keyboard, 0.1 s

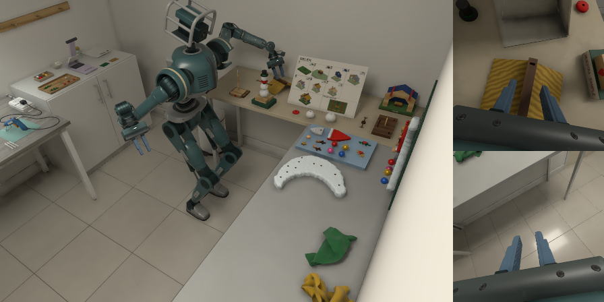R -425 920 1142, 41 74 -53, -80 0 -60, 25. L 299 1063 2051, 30 85 -44, -83 1 -56, 42. Base. Camera 1148, -4 64 77, 100 6 0

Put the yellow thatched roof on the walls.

L> f6
